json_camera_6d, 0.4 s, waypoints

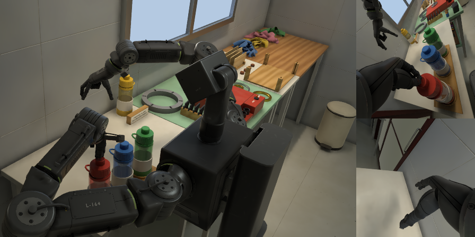R -293 -78 1345, -13 85 51, -98 -3 -20, 81, tips 13 -11 103, 20 89 104, 6 90 105, -8 34 56, -18 33 50. L -240 112 1130, -13 85 52, 6 53 -85, 0, tips 14 -40 104, 20 -46 105, 5 -39 104, -9 -36 47, -18 -35 43. Base. Camera 1736, 13 -85 -51
{"right": {"position": [-0.293, -0.078, 1.345], "rotation": [0.149, 0.530, -0.835, -0.980, -0.032, -0.196], "gripper": 0.081, "thumb": [0.013, -0.011, 0.103], "index": [0.020, 0.089, 0.104], "middle": [0.006, 0.090, 0.105], "ring": [-0.008, 0.034, 0.056], "little": [-0.018, 0.033, 0.050]}, "left": {"position": [-0.240, 0.112, 1.130], "rotation": [0.990, 0.078, 0.120, 0.061, 0.526, -0.848], "gripper": 0.000, "thumb": [0.014, -0.040, 0.104], "index": [0.020, -0.046, 0.105], "middle": [0.005, -0.039, 0.104], "ring": [-0.009, -0.036, 0.047], "little": [-0.018, -0.035, 0.043]}, "base": [0.000, 0.000, 0.000]}

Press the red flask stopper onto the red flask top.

{"right": {"position": [-0.293, -0.078, 1.345], "rotation": [0.149, 0.531, -0.834, -0.980, -0.032, -0.196], "gripper": 0.081, "thumb": [0.013, -0.010, 0.104], "index": [0.020, 0.089, 0.104], "middle": [0.006, 0.089, 0.105], "ring": [-0.008, 0.034, 0.055], "little": [-0.017, 0.033, 0.050]}, "left": {"position": [-0.241, 0.129, 1.140], "rotation": [0.990, 0.078, 0.121, 0.062, 0.524, -0.850], "gripper": 0.000, "thumb": [0.014, -0.051, 0.098], "index": [0.019, -0.040, 0.103], "middle": [0.005, -0.036, 0.102], "ring": [-0.009, -0.035, 0.050], "little": [-0.018, -0.034, 0.045]}, "base": [0.000, 0.000, 0.000]}
